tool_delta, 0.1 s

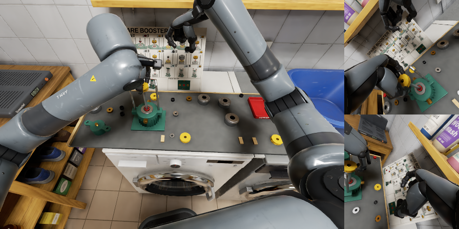R 33 270 515, 0 100 -1, -74 1 67, 20, tips 17 21 108, 26 71 109, 6 44 74, -13 40 66. L -100 328 390, -7 100 1, -12 0 -99, 35, tips 16 -19 123, 26 -71 124, 6 -71 125, -14 -43 56. Base. Head -12 52. Camera 546, 0 78 62, 100 0 0

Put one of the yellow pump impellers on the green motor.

R500500500500500500499t500500500i500500500m500500500r500500499 L501500512500500500485t501484496i499509498m500509497r500500500 B500500500
